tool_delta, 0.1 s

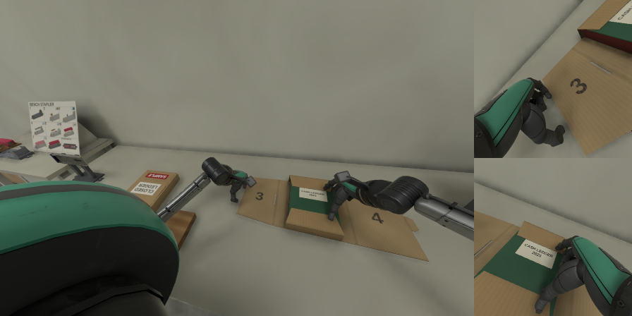R 264 452 342, -32 94 13, 30 -3 95, 78, tips 14 -18 119, 15 106 123, 6 43 75, -10 40 66, -22 40 60. L -28 482 422, 0 100 -2, -45 -2 -89, 41, tips 15 -8 118, 13 -85 119, 6 -44 75, -10 -40 66, -22 -39 60. Base. Camera 494, -5 59 81, 100 9 0

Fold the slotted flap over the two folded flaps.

R497498507502500500485t499503501i500493502m500500500r500500500l501500500 L505499494508507502501t500500500i503499500m500500500l500500500 B500500500
